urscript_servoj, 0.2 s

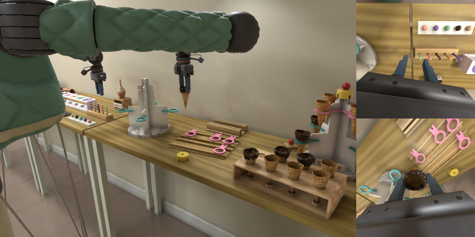R joints 86 35 -95 104 -96 84 88, 753 -64 247, 0 0 -100, -31 -95 0, 54. L joints 102 80 -123 123 -100 71 -141, 572 470 183, 0 0 -100, 9 100 0, 39. Torso joints 857. Base. Camera -132 -1004 555, 62 71 -33, 74 -67 -4
servoj([1.4977, 0.6028, -1.6574, 1.8123, -1.6694, 1.4606, 1.5300]) # right
rq_move(130) # right
servoj([1.7746, 1.3893, -2.1385, 2.1446, -1.7536, 1.2435, -2.4591]) # left
rq_move(165) # left
set_torso([0.857])
set_base([0.000, 0.000, 0.0000])

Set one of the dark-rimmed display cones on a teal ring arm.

servoj([1.4857, 0.4971, -1.6625, 1.7483, -1.6793, 1.4508, 1.4998]) # right
rq_move(138) # right
servoj([1.7750, 1.3893, -2.1382, 2.1458, -1.7538, 1.2438, -2.4580]) # left
set_base([0.000, 0.000, -0.0001])
